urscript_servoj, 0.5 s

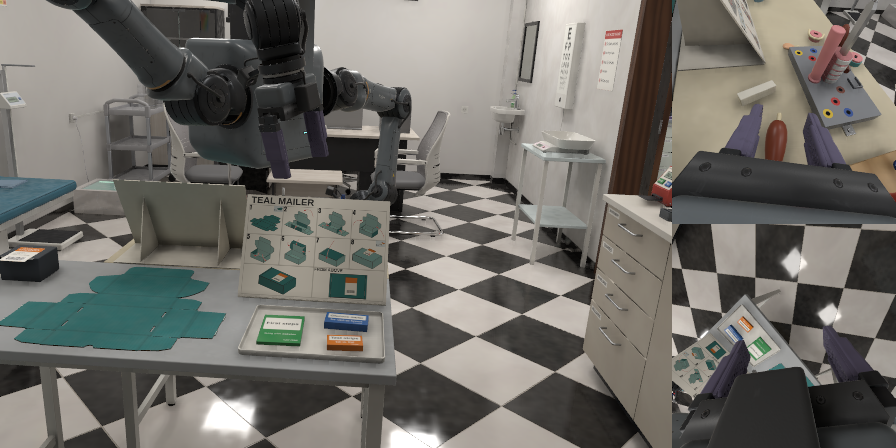R joints 5 126 14 124 -66 42 140, 374 -359 517, 12 19 -97, 2 -98 -19, 94. L joints 17 87 -104 106 -60 -2 111, -175 481 99, -83 -12 -54, -14 99 0, 52. Torso joints 557. Base. Camera 904 -1091 681, -51 81 -28, 84 54 4
servoj([0.0814, 2.1928, 0.2383, 2.1586, -1.1493, 0.7347, 2.4405]) # right
rq_move(0) # right
servoj([0.2997, 1.5155, -1.8110, 1.8545, -1.0386, -0.0365, 1.9448]) # left
rq_move(115) # left
set_torso([0.557])
set_base([0.000, 0.000, 0.0000])

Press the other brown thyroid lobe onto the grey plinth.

servoj([0.0820, 2.1926, 0.2377, 2.1579, -1.1497, 0.7351, 2.4393]) # right
servoj([0.2876, 1.4697, -1.8122, 1.8043, -1.0157, -0.0290, 1.9465]) # left
